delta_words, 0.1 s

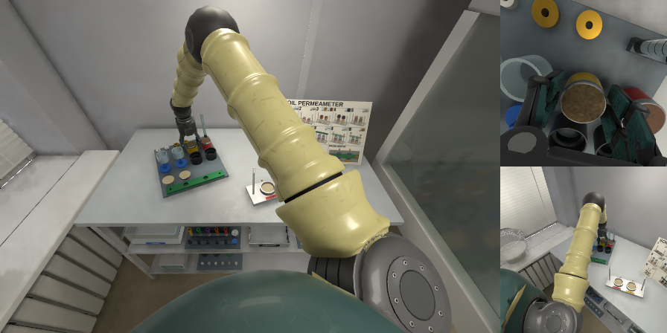R -301 650 793, -1 100 0, 90 1 44, 61. Head -39 45. Camera 706, 0 71 70, 100 0 0

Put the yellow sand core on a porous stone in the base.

R up 1 tipaway 0 close 40 E501500
